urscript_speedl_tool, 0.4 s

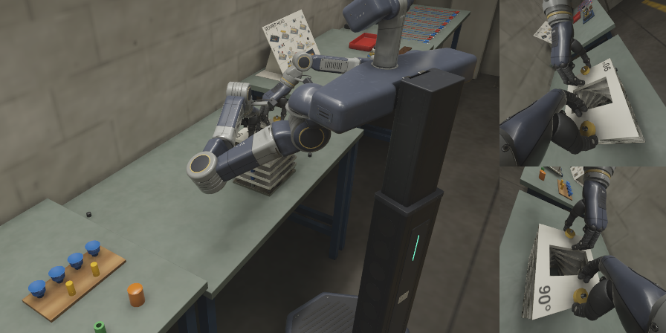R 82 766 1508, 0 100 0, -93 0 -37, 45, tips 11 14 125, 23 73 126, 6 73 125, -10 41 66, -21 39 59. L 2 767 1395, 1 100 -1, -23 0 -97, 48, tips 20 -11 125, 24 -75 126, 6 -72 125, -10 -40 66, -21 -39 59. Base. Camera 983, -1 54 84, 100 1 0

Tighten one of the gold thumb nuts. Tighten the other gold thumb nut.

speedl(in_tool([-0.008, -0.079, 0.000, 0.00, 0.00, 0.00]), a=5) # right
rq_move(169) # right
set_thumb([0.001, -0.001, -0.001]) # right
set_index([0.002, -0.006, -0.001]) # right
set_middle([0.000, -0.003, 0.000]) # right
set_ring([0.000, 0.000, 0.000]) # right
set_little([0.000, 0.000, 0.000]) # right
speedl(in_tool([0.010, 0.079, 0.000, 0.00, -0.01, 0.00]), a=5) # left
rq_move(255) # left
set_thumb([0.007, -0.072, -0.023]) # left
set_index([-0.003, 0.036, -0.011]) # left
set_middle([-0.002, 0.034, -0.013]) # left
set_ring([0.000, 0.000, -0.012]) # left
set_little([-0.001, 0.000, -0.008]) # left
set_base([0.001, -0.001, 0.000])
